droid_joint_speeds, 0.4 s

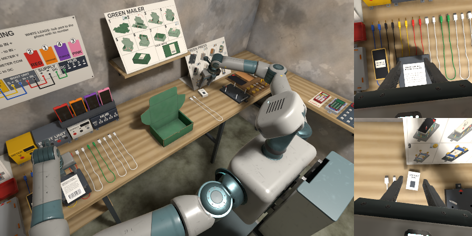R joints 93 50 -92 86 -103 75 -133, 757 -397 88, 36 -6 -93, -17 -98 -1, 63. L joints 100 79 -95 94 87 -76 17, 601 607 114, 33 1 -94, 4 -100 1, 68. Torso joints 598. Base. Camera -53 494 951, 55 -44 -71, -61 -79 2

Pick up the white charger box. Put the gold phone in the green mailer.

[0.00, 0.00, 0.00, 0.00, 0.00, 0.00, 0.00, 0.51, 0.01, -0.17, -0.06, -0.92, 0.18, -0.10, -0.75, 0.40, 0.001, 0.000, 0.000, 0.000]
